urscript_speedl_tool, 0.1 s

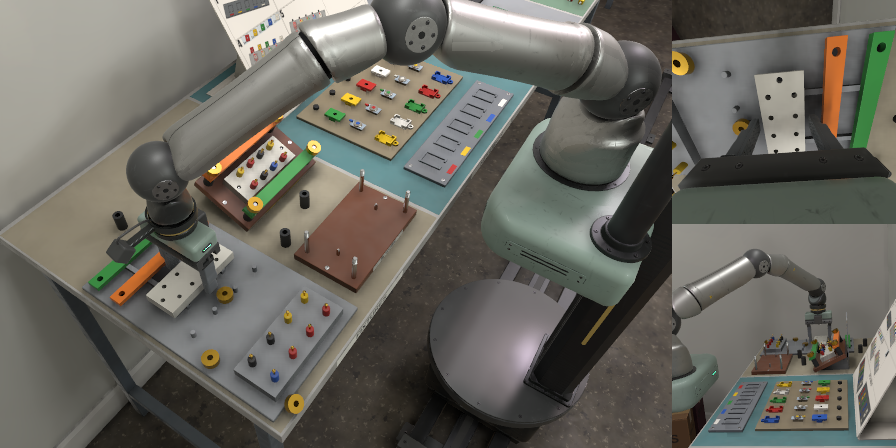R -218 723 502, 0 100 0, -83 0 55, 70. Base. Camera 755, 1 77 64, 100 -2 0

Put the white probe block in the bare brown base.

speedl(in_tool([-0.003, -0.004, 0.001, 0.00, 0.00, 0.00]), a=5)
rq_move(139)
set_base([0.000, 0.000, 0.00])
